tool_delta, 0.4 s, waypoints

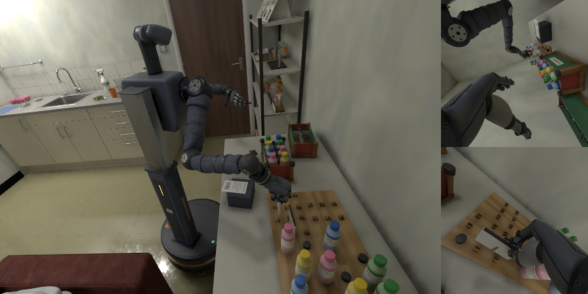R 144 643 576, 0 100 0, 100 0 -6, 0, tips 15 40 123, 23 54 125, 7 53 125, -9 40 59, -21 40 53. L 95 498 1218, 85 28 -44, 41 18 90, 96, tips 15 12 123, 21 -106 124, 4 -106 125, -13 -107 122, -28 -104 102. Base. Camera 1572, -7 54 84, 99 13 0

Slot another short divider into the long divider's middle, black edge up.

R539562452500500494500t509548465i494473485m497475483r499502498l500501499 L500500500 B500500500
